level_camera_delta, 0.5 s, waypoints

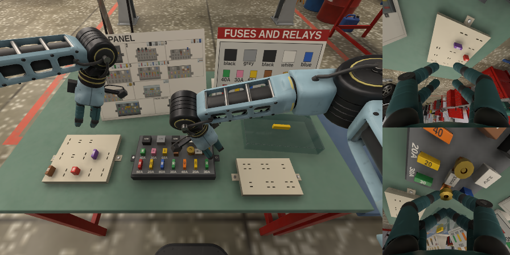R 64 472 298, 35 92 18, -46 0 89, 16, tips 18 -16 130, 19 17 130, -19 5 126, -19 -4 126. L -313 384 338, -47 87 -17, 35 0 -94, 25, tips 19 20 131, 19 -21 131, -19 -21 131, -19 20 131. Base. Head 0 52. Camera 544, 0 78 62, 100 0 0

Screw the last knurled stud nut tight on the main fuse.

R497501483500641500485t500526487i501459470m500474482r500526482 L500500500500500500499t500500500i500501500m500500500r500500500 B500500500
